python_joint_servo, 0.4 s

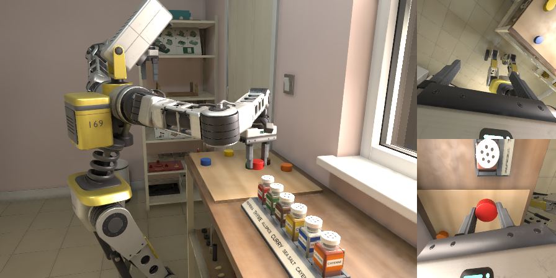R joints 75 86 -69 118 -89 97 -48, 343 -382 120, 0 -1 -100, -99 17 0, 43. L joints 159 59 -114 113 -44 111 -125, 280 259 360, 0 0 -100, 0 -100 0, 110. Torso joints 408. Base. Camera -340 -1083 452, 56 79 -25, 82 -58 0
right.servo_j([1.311, 1.494, -1.203, 2.066, -1.545, 1.685, -0.831])
right.gripper.move(0.043)
left.servo_j([2.770, 1.038, -1.985, 1.981, -0.774, 1.929, -2.175])
left.gripper.move(0.110)
torso.move(0.408)
base.move(0.000, 0.000, 0.000)

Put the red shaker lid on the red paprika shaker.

right.servo_j([1.309, 1.696, -1.168, 1.997, -1.494, 1.692, -1.340])
right.gripper.move(0.033)
